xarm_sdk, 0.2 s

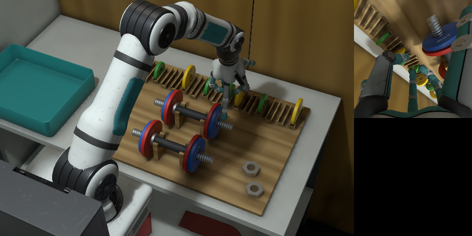R 684 -90 171, 20 5 -98, 0 100 6, 31, tips 0 -27 147, 113 -37 129, 13 17 146, -13 17 147, -113 -36 129. Base. Camera -482 -537 1354, 60 33 -73, 45 -89 -3
arm.set_servo_cartesian([683.6, -90.4, 170.6, 176.7, 11.3, 179.1])
arm.set_gripper_position(165)
arm.move_thumb(0.0, -27.1, 146.9)
arm.move_index(113.1, -36.7, 128.8)
arm.move_middle(12.7, 17.4, 146.5)
arm.move_ring(-12.7, 17.2, 147.0)
arm.move_little(-112.9, -36.4, 128.8)
base.move(0.0, 0.0, 0.0)

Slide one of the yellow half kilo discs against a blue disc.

arm.set_servo_cartesian([737.4, -95.5, 163.5, 179.2, 11.8, 179.6])
arm.set_gripper_position(130)
arm.move_thumb(0.0, -21.1, 146.9)
arm.move_index(112.6, -36.8, 128.3)
arm.move_middle(11.6, 15.5, 146.7)
arm.move_ring(-11.9, 15.6, 146.8)
arm.move_little(-112.9, -36.3, 128.9)
base.move(0.0, 0.1, 0.0)
